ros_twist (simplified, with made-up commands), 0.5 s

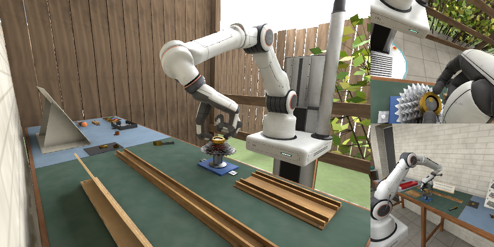R 574 58 94, -1 -1 -100, -87 50 1, 20, tips 23 37 154, 24 96 156, 9 62 95, -14 59 85, -31 57 77. Base. Camera 1059 499 302, -60 -77 -22, -78 62 -2

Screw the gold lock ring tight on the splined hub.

twist: {linear: {x: 0.001, y: 0.000, z: 0.000}, angular: {x: 0.01, y: 0.00, z: -0.03}}
gripper: {position: 0.026}
thumb: {thumb_x: -0.001, thumb_y: -0.007, thumb_z: 0.000}
index: {index_x: 0.000, index_y: 0.007, index_z: 0.000}
middle: {middle_x: 0.000, middle_y: -0.001, middle_z: 0.005}
ring: {ring_x: 0.001, ring_y: -0.001, ring_z: 0.003}
little: {little_x: 0.000, little_y: 0.001, little_z: 0.002}
cmd_vel: {linear: {x: 0.000, y: 0.000}, angular: {z: 0.000}}
